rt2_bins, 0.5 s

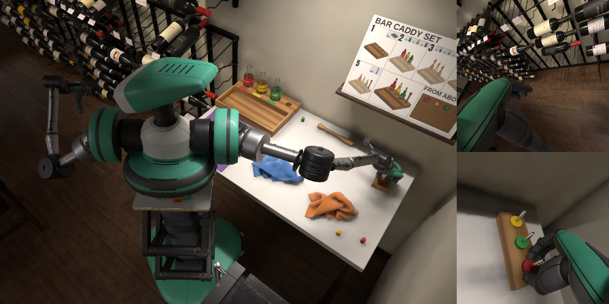R 103 -857 47, 1 0 -100, 29 -96 0, 19, tips 15 30 124, 23 65 125, 5 65 125, -10 41 57, -21 40 52. L 384 456 203, 0 0 -100, -100 0 0, 96, tips 15 12 123, 21 -106 124, 4 -106 125, -13 -107 122, -28 -104 102. Base. Camera -704 -238 1169, 64 3 -77, 3 -100 -1

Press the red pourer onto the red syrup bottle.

0 128 128 150 128 128 128 244 128 128 128 128 128 128 128 128 128 128 129 127 128 129 127 128 128 128 128 128 128 0 128 128 128 128 128 128 128 128 128 128 128 128 128 128 128 128 128 128
